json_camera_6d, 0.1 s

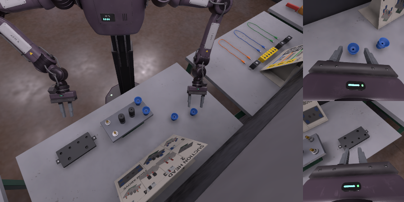R -436 71 801, 8 96 25, -98 11 -13, 26. L 277 28 973, -5 98 19, -100 -4 -6, 68. Base. Camera 923, 6 -48 -88
{"right": {"position": [-0.436, 0.071, 0.801], "rotation": [0.156, 0.240, -0.958, -0.985, 0.114, -0.132], "gripper": 0.026}, "left": {"position": [0.277, 0.028, 0.973], "rotation": [0.047, 0.192, -0.980, -0.998, -0.042, -0.056], "gripper": 0.068}, "base": [0.000, 0.000, 0.000]}

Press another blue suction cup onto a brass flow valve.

{"right": {"position": [-0.436, 0.071, 0.801], "rotation": [0.155, 0.239, -0.959, -0.985, 0.114, -0.130], "gripper": 0.026}, "left": {"position": [0.278, 0.029, 0.975], "rotation": [0.047, 0.191, -0.981, -0.998, -0.031, -0.054], "gripper": 0.068}, "base": [0.000, 0.000, 0.000]}
